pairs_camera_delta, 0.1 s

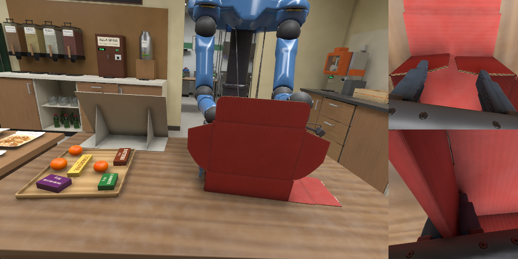R 40 168 755, -17 99 -2, 98 17 -8, 22. L 332 125 725, -6 95 30, -29 27 -92, 77. Base. Camera 424, 6 -95 -32

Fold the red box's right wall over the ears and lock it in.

R: position x=-4 y=+17 z=+4 rotation rx=+0.3 ry=-0.1 rz=+0.4 grip=-2 | L: position x=-2 y=+11 z=+3 rotation rx=+1.1 ry=+0.1 rz=-0.1 grip=+2
